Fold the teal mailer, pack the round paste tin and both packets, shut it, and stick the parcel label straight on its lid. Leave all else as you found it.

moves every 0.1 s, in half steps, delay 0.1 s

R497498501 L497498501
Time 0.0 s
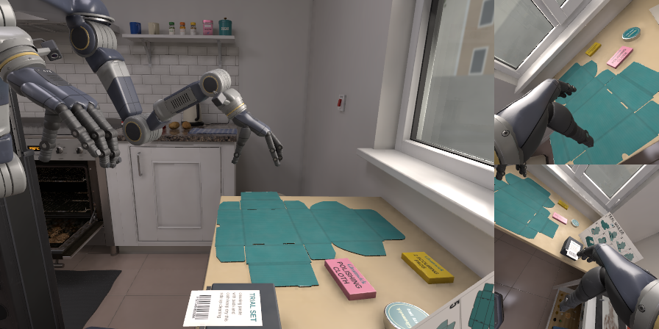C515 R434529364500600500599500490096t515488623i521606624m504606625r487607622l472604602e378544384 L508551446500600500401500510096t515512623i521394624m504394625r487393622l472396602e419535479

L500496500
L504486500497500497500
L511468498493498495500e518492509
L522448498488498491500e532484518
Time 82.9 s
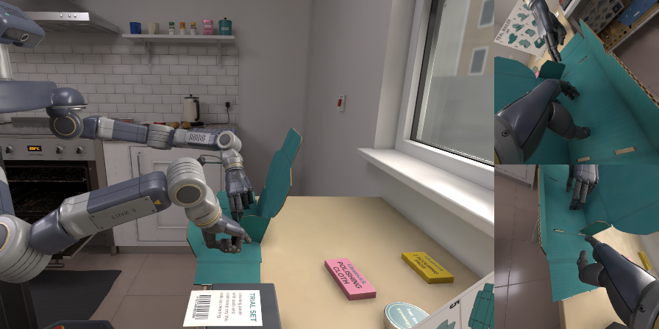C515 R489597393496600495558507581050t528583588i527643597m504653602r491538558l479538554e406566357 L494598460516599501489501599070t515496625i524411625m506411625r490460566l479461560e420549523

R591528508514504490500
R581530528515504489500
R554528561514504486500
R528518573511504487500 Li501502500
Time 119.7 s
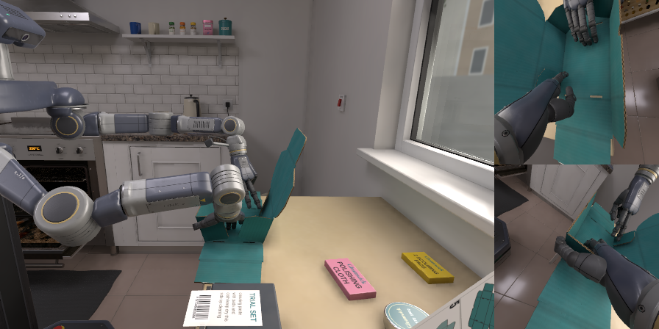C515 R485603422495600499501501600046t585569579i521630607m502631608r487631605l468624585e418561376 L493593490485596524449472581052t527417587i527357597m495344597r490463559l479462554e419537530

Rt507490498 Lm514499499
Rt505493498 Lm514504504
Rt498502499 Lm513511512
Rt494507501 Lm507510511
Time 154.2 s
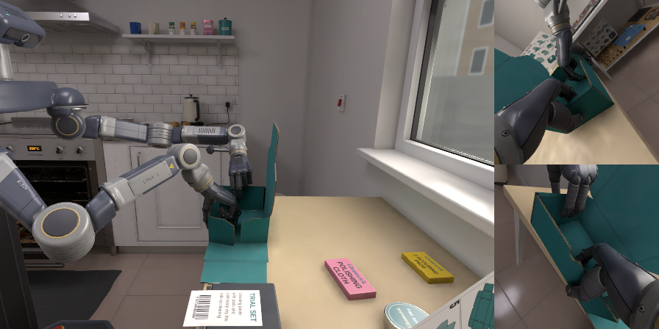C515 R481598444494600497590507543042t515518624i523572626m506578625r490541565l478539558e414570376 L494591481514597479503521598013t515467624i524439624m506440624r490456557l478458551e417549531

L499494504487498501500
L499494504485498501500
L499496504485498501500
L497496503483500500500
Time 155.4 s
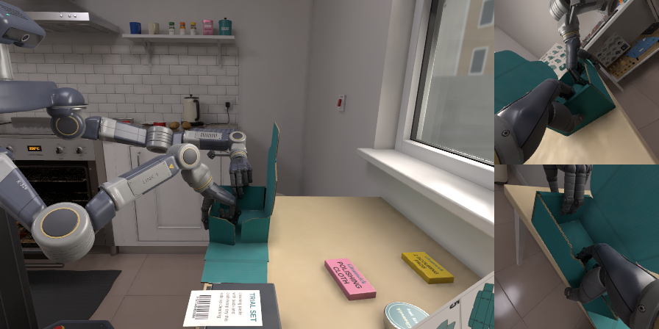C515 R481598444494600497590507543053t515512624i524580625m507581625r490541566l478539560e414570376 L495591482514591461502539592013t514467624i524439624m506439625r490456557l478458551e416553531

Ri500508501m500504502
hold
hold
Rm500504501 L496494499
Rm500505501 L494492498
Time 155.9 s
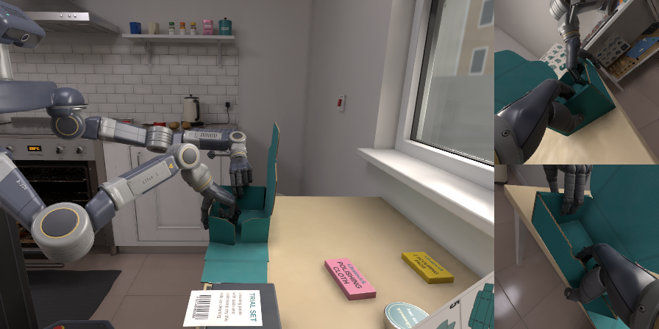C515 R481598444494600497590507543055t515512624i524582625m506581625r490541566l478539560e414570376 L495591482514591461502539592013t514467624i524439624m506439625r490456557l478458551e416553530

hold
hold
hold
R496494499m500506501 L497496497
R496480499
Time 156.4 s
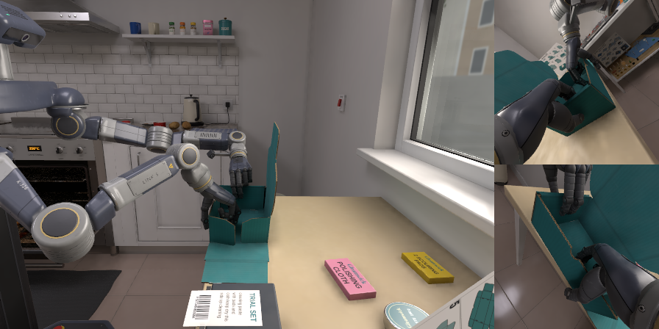C515 R481598444494600497590507543055t515511624i524582625m506581625r490541566l478539560e414570376 L494591482514591461501539592013t514467624i524440624m506439625r490456557l478458551e416553531

R497472501i500502500 L496498499m499518489
R497472501i500496500m500501500e512478502 Lt500472487i498509497m499515491
R496472500i500495500m500497499 Lt500474489i498507498m499514492
R498474499m500496499 Lt499476490
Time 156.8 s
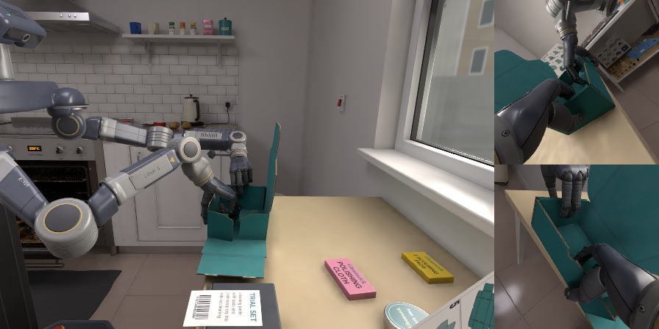C515 R481593444492600496590508543060t515511624i524585626m506587626r490541566l478539560e416566376 L495590482513591460502540592013t514467624i524439624m506439625r490456557l478458550e416553531

R498474499
R498476499i500499500m500498500 Lt500474489i499509497
R498476499 Lt499476490i499508497
R498476499500498500500 Lt500472488i499510496m500515491
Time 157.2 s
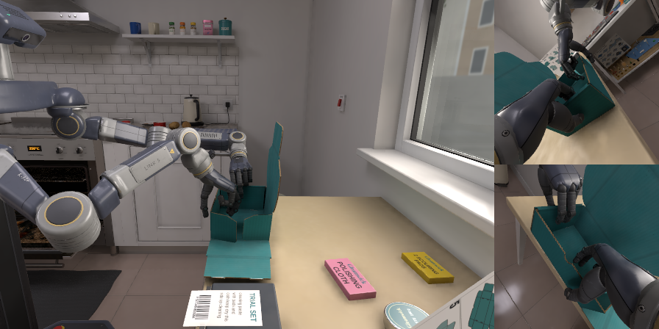C515 R481588444492600496590509543057t515511624i524583626m506583625r490541566l478539560e417564376 L495590482513591460502540592013t514467624i523439625m505439625r490456556l478458550e416553531

R498474499503490497500 Lt501469485i498512495m500517490
R496476499507478492500 Li498511496
R497476497510472491500 Lt501466485i498513496m499519490
R497476497512468492500
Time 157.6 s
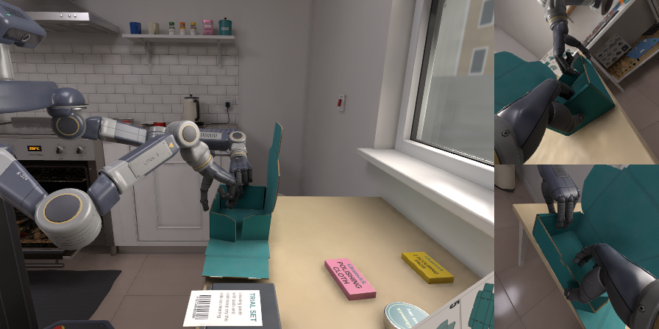C515 R481583444496600499584504553056t515511624i524583626m506582625r490541566l478539560e417563374 L495590482514591460502540592013t514467624i523439624m507439625r490456556l478458550e416553531

R497476497512466490500 Lt500469487i499512496m498518491
R497476497512466490500 Lt499473489i499509497m497515492
R497476497511468489500e494500487
R499476497510468491500 Lt500471487m497517491
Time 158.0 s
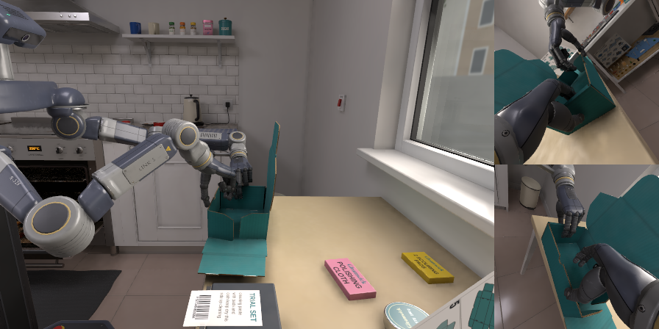C515 R481577444503600508568492573056t515511624i524583626m506582625r490541566l478539560e415564371 L495590482514591460501540592013t514467624i524440625m507439625r490457556l478458550e416553531

R502478494512466492500 Lt500472488m498516491
R505482491512466490500 Lt500473489
R511488487511468489500
R514494486510468491500 Lt501469486i498511496m500518490
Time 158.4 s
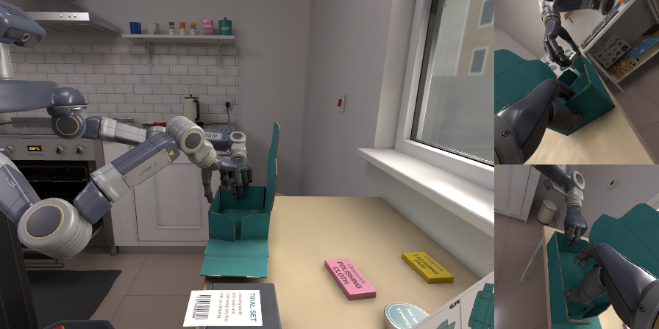C515 R482573443507598516550483585056t515511624i524583626m506582625r490541566l478539560e414565370 L494591482513591460502540592013t513467624i524440625m505439625r490457556l478458550e416553531

R516498485512466492500 Lt501472489i499509497m500516492
R516500485512466490500
R516502485511466489500 Lm501516491
R516502487510470491500
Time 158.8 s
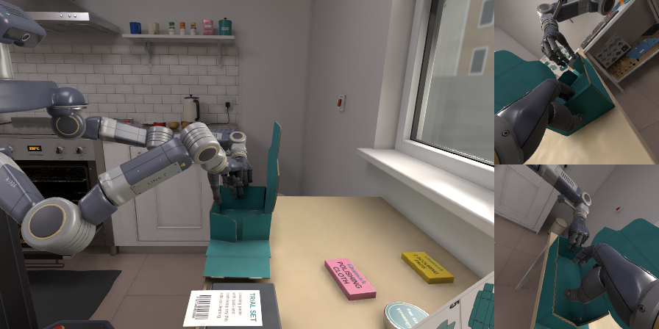C515 R486573440509596526526472593056t515511624i524583626m506582625r490541566l478539560e415564372 L495590482513591460502540592013t513467624i524440625m505439625r490457556l478458550e416553531

R509500493507482494500
R501500496
hold
hold
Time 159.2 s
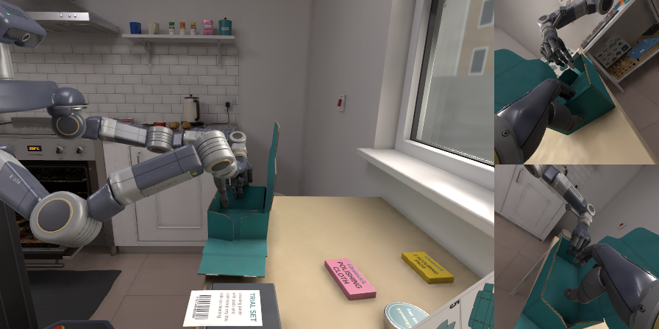C515 R488573439509594532511467594056t515511624i524583626m506582625r490541566l478539560e417562375 L495590482513591460501540592013t513467624i524440625m507439625r490457556l478458550e416553531

R498498499500500500500
hold
L494500500
hold
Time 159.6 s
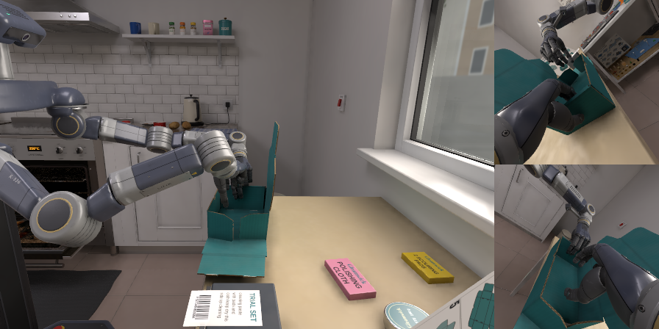C515 R488573439509594532511467594056t515511624i524583626m506582625r490541566l478539560e417562375 L494591482513591460502540592013t513467624i524440625m507439625r490457556l478458550e416553531

hold
Lt502468486i498510496m498518490
Lt503465483i498512495m498520489
Lt504462480i497514494m499521487
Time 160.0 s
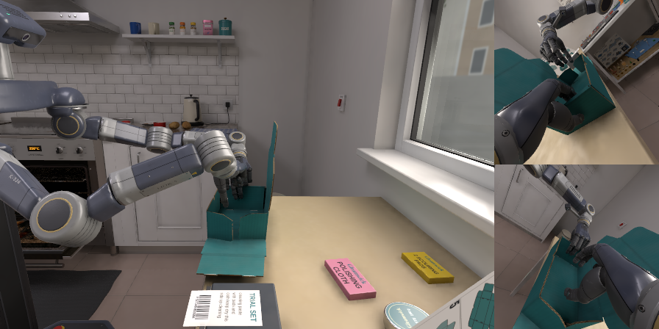C515 R488573439509594532511467594056t515511624i524583626m506582625r490541566l478539560e417562375 L494591482513591460502540592012t513467624i524440625m504439625r490457556l478458550e415553531

Rt515506501i501510499m500504501r500499501
Rt542530494i502529494m500520501r499500517l500499504 L496500499i498513495m496521488
Rt553553478i502548482m499545495r496527548l497508529 Lt504462481i498513495
Rt536569460i502547474m498558481r493579546l486545543
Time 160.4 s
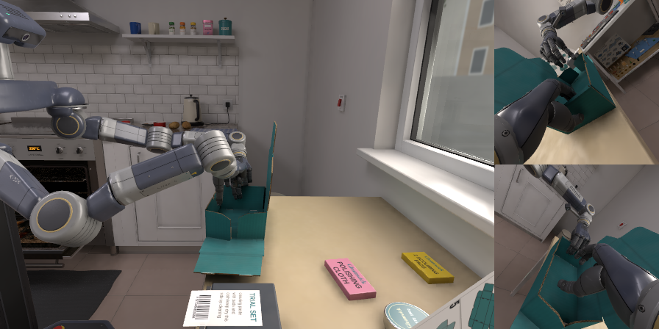C515 R488573439509594532511467594057t546527623i525603623m506596627r490539577l479538563e417562375 L494591482514591460502540592012t514467624i524440624m508440625r490457556l478458550e415553531

Rt501565455i501527481m498547476r493597514l481574525
Ri500512488r496575483l482570497
Rt490516488i500505495m500506495r500523488l493534488
Rt495503500i501499501m500491508r501503498l498509494
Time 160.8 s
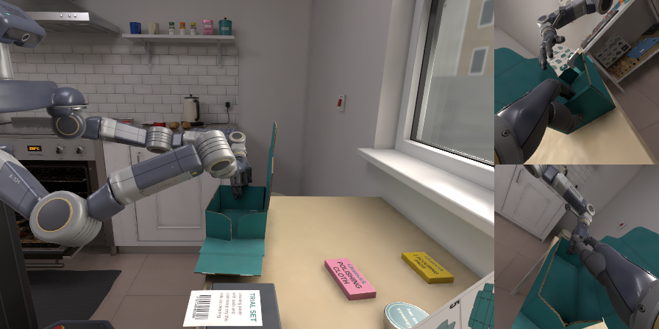C515 R488573439509594532511467594032t562599576i527641599m504651604r482639604l459613594e417562375 L494591482514591460502540592012t514467624i523440624m508440625r490457556l478458550e415553531

Rt496493510i502491509m500450523r502472515l500495504
Rt487486515i502478518m501404501r505423507l508458512
Rt478481515i501475518m501406457r506405466l518426489
Rt479485511i501482512m500444442r505434441l518434458
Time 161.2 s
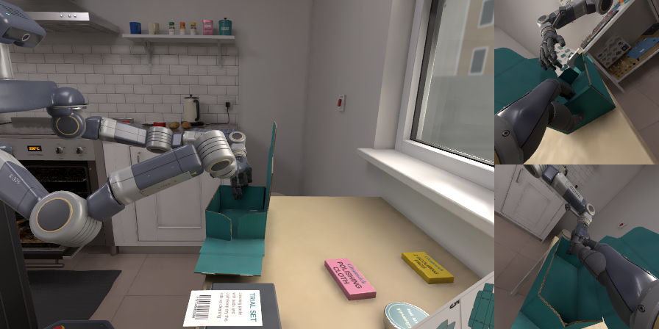C515 R488573439509594532511467594000t547587592i529622615m505554607r488558610l463568603e417562375 L494591482514591460502540592012t514467624i523440624m508440625r490457556l478458550e415553531

Rt485493502r502479450l516469455 Lt505462480m497522487
Rt494497500i500494503l505495475
Rt499498500m500500493l500500493
Rt500498501m500501495r500500498l500500497
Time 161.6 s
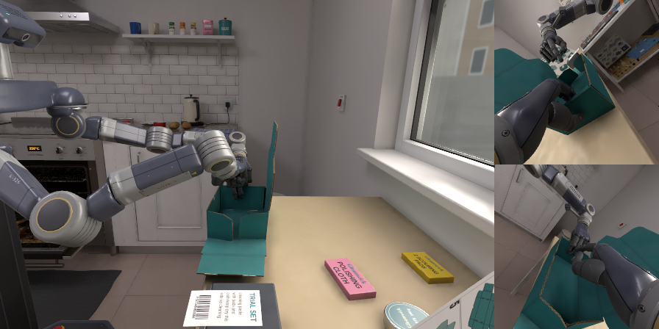C515 R488573439509594532511467594000t533580594i529611621m505539567r490537560l478537558e417562375 L494591482514591460502540592012t513467624i523440625m504440625r490457556l478458550e416553531

Rt500498500 L496500499502500501500
R497504501l500500498 L497500497506500500500
R500528504500500496500 L497500497509500499500
R505552510501500492500 L496500499510500502500
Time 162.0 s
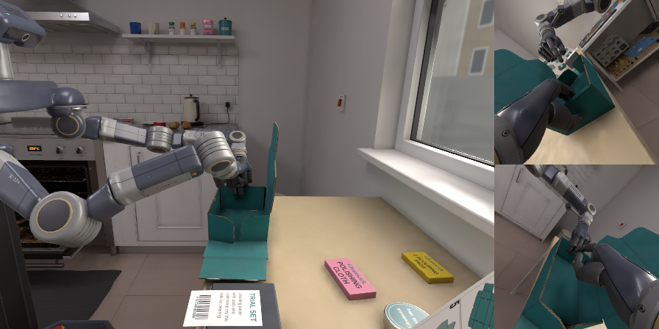C515 R489574439509594532511467594000t533578594i529610622m505540564r490537559l478537556e417562375 L494591481514592463502537593012t513467624i523440625m504440625r490457556l478458550e416553531

R507564515501500492500l500501499e491526507 L496500499508498501500
R508564518499500491500 L497500497508498501500
R506560524499500491500
R503556531501500492500 L496502499502500501500
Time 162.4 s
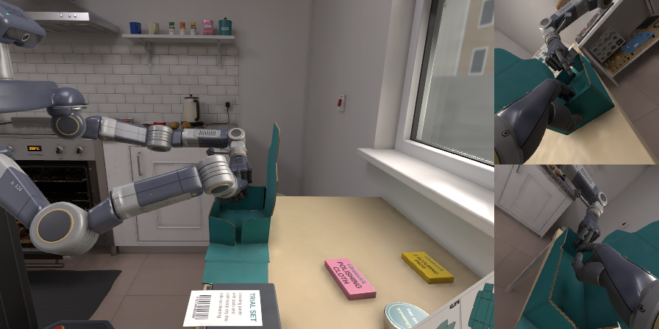C515 R491588443515594532508467594000t533578594i529610622m505540564r490537559l478538555e415568376 L494591481514594469502531595012t513466624i523440625m504440625r490457555l478458550e416552532

R500552539502500490500
R498548544500500489500
R498542551499500491500
R500534551501500492500
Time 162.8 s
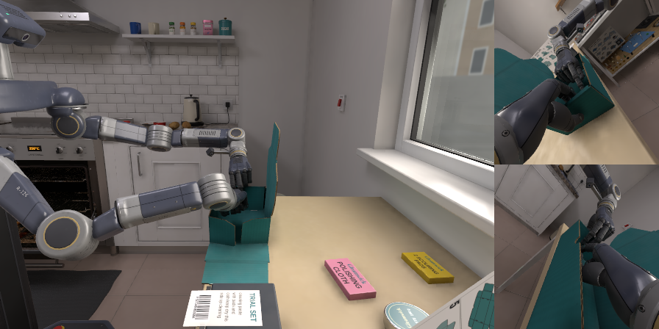C515 R492599451521592532506466594000t533578594i529610622m505540564r490537559l478538555e413574381 L494591481514594469502531595012t513466624i523440625m504440625r490457555l478458550e416552532

R499518536
R498504516
R499498508
R499498508
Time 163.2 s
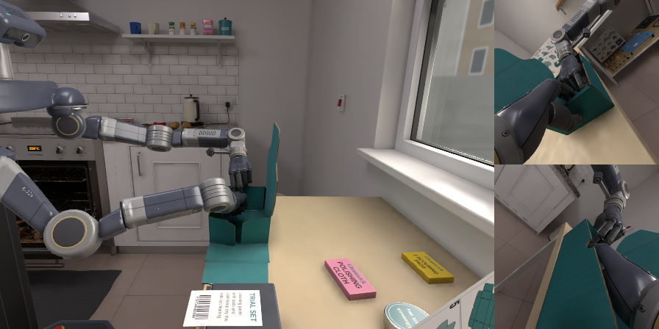C515 R492603458524592532505466594000t533578594i529610622m505540564r490537559l478538555e413576385 L494591481514594469502531595012t513466624i523440625m504440625r490457555l478458550e416552532

R498498510
R498496510
R498496510
R498498510
